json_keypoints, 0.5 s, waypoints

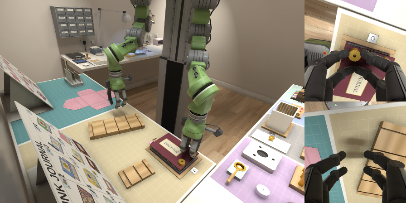R 454 -14 74, 0 0 -100, 22 98 0, 34, tips 18 -25 147, 18 25 147, -18 25 146, -18 -25 147. L 469 419 46, 0 0 -100, 99 13 0, 18, tips 19 16 146, 18 -18 146, -18 -8 143, -18 6 142. Base. Camera 937 581 518, -69 -53 -49, -63 78 5
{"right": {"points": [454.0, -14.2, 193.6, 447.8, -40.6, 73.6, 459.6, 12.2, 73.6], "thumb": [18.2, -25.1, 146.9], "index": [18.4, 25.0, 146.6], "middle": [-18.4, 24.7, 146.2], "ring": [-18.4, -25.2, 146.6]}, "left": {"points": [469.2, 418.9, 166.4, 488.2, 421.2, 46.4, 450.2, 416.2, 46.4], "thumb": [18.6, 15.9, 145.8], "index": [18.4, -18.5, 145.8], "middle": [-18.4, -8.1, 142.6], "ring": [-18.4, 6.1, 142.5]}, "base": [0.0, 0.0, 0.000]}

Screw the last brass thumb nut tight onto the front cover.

{"right": {"points": [454.1, -14.4, 193.5, 447.9, -40.8, 73.5, 459.8, 12.2, 73.5], "thumb": [18.2, -25.8, 146.8], "index": [18.4, 24.9, 145.9], "middle": [-18.4, 24.8, 146.2], "ring": [-18.4, -24.5, 146.5]}, "left": {"points": [471.0, 419.4, 166.5, 492.1, 424.3, 46.5, 449.5, 413.5, 46.6], "thumb": [18.7, 19.0, 145.9], "index": [18.4, -21.7, 146.2], "middle": [-18.4, -11.7, 142.7], "ring": [-18.4, 9.6, 142.6]}, "base": [0.0, -0.3, 0.000]}
